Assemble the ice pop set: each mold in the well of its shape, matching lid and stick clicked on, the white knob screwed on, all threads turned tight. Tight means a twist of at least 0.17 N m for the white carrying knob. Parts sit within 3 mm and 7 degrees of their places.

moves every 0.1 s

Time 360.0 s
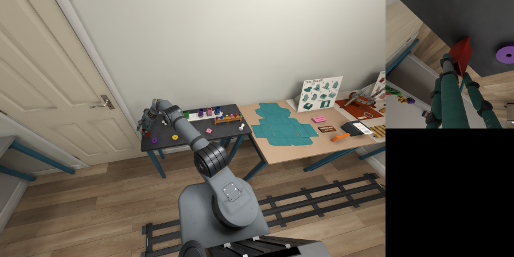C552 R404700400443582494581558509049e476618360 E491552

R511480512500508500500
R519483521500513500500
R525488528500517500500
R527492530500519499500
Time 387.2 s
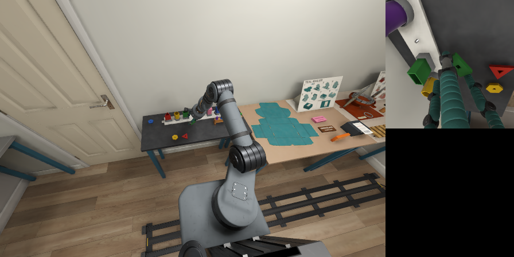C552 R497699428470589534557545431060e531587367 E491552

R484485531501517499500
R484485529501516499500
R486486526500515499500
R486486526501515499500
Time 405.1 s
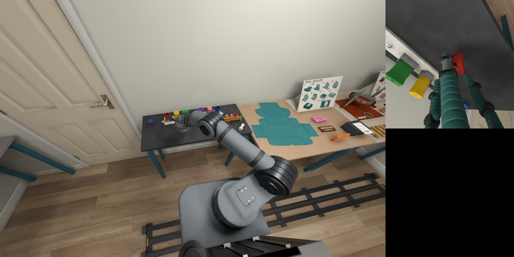C552 R477702408488586550520551417056e519605337 E491552

R464483537500485500500
R463483538500485500500
R464483537501485500500e479494533
R464483537501486500500e478498530
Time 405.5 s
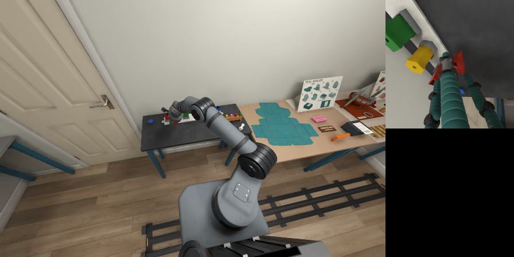C552 R462695424478586545538550422056e510600353 E491552

R466483537501486500500e480505527
R467484536501486500500
R471487531501488501500
R477492525501490501500
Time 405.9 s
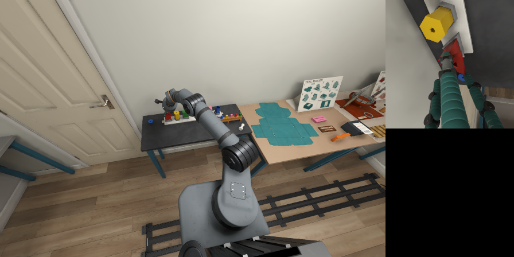C552 R448689439470587540552550431056e501604363 E491552

R486500517501493500500
R492507509501496500500
R497506504
hold
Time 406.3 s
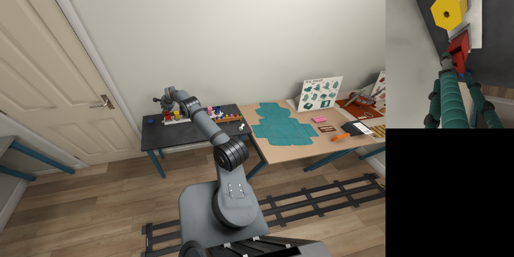C552 R443690443467586538557551435056e497610367 E491552

hold
hold
hold
hold
R501505500
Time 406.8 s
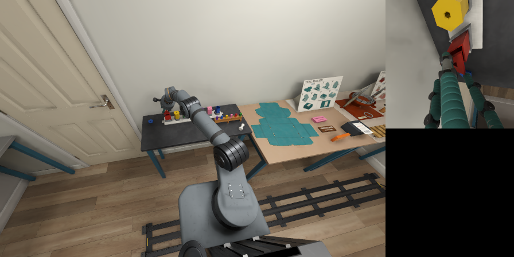C552 R443690444467586538557551436056e497610367 E491552

R502509500500499500500
R501510501
R501509501
R500508500
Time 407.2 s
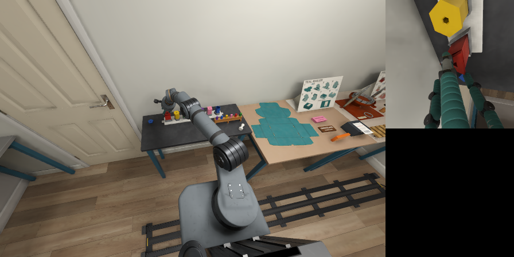C552 R444694444466586538558551436056e497613367 E491552

R499507499
R500507499
R500509499
R501512499
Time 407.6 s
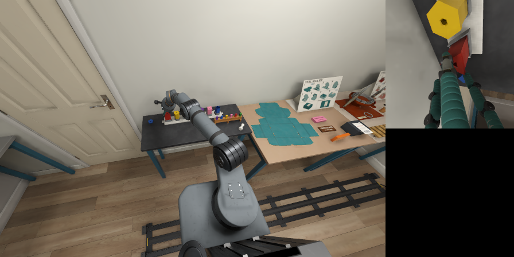C552 R443695444466586539558551436056e497615368 E491552

R501516499
R501520498
R501523498
hold
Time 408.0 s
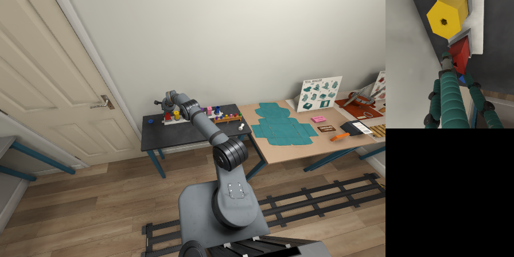C552 R443695445466585540557552437056e496615369 E491552

R501523498
hold
hold
R501512498
